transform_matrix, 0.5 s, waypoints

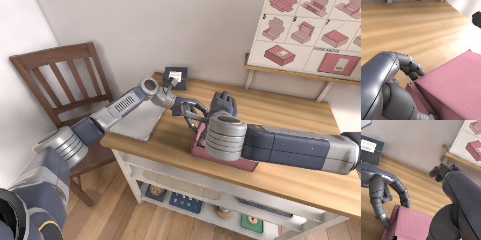R 507 10 936, 37 20 -91, 92 -21 33, 96, tips 15 -36 106, 21 130 107, 4 130 108, -13 131 105, -31 125 83. L 570 33 849, -46 -65 -60, -86 49 13, 67, tips 15 -6 125, 23 -88 125, 6 -87 125, -10 -41 66, -22 -39 59. Base. Head 12 46. Camera 113 17 1336, 68 14 -72, 21 -98 0
right matrix: 0.125 0.921 0.369 0.507 0.957 -0.210 0.201 0.010 0.263 0.328 -0.907 0.936; gripper: 0.096; thumb: 0.015 -0.036 0.106; index: 0.021 0.130 0.107; middle: 0.004 0.130 0.108; ring: -0.013 0.131 0.105; little: -0.031 0.125 0.083
left matrix: -0.209 -0.863 -0.461 0.570 -0.576 0.489 -0.655 0.033 0.790 0.129 -0.599 0.849; gripper: 0.067; thumb: 0.015 -0.006 0.125; index: 0.023 -0.088 0.125; middle: 0.006 -0.087 0.125; ring: -0.010 -0.041 0.066; little: -0.022 -0.039 0.059
base: 0.000 0.000 0.000
head: 0.208 0.803

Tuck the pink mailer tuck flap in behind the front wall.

right matrix: 0.113 0.987 0.117 0.480 0.964 -0.137 0.228 0.013 0.241 0.087 -0.967 0.920; little: -0.031 0.124 0.084
left matrix: -0.211 -0.859 -0.466 0.570 -0.577 0.494 -0.650 0.033 0.789 0.132 -0.600 0.849; gripper: 0.066; index: 0.023 -0.087 0.126; ring: -0.010 -0.041 0.067; little: -0.021 -0.039 0.059
